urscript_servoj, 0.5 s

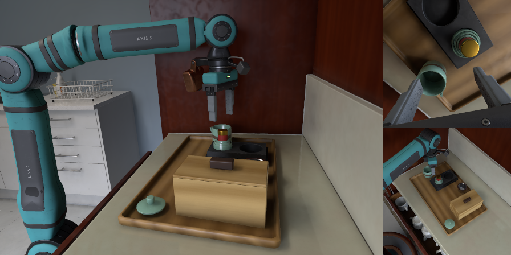R joints -16 -1 90 0 92 -140, 616 164 121, 0 0 -100, -41 -91 0, 75. Camera 736 -555 311, -27 91 -30, 96 27 -6
servoj([-0.2879, -0.0257, 1.5676, -0.0026, 1.5993, -2.4349])
rq_move(80)

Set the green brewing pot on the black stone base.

servoj([-0.3663, -0.0192, 1.5999, 0.0009, 1.5592, -2.5992])
